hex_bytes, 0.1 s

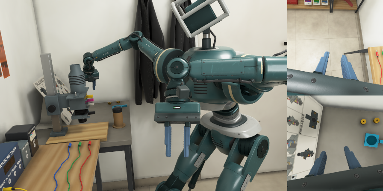R -367 400 1662, -16 92 35, 91 0 42, 46. L 59 324 614, -11 87 -48, -98 0 21, 32. Base. Camera 562, -2 27 96, 100 7 0

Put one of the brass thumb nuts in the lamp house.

83F8D58BB7B48278A5944800800800800800800B61800800800
